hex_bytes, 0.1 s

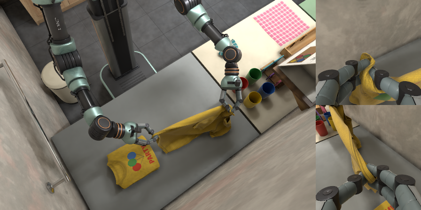R -11 973 201, 82 57 -1, -1 0 -100, 0, tips 0 -6 146, 12 3 147, -12 6 148. L 327 976 322, 1 44 -90, -100 1 0, 0, tips 0 5 144, 12 -5 146, -12 -8 147. Base. Camera 1197, 1 94 33, 100 -1 0

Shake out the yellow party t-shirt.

75D76382D8207C47EBFFF8008008008008008008008008007348377C17D57DA80CFFF800800800800800800800800800800800800
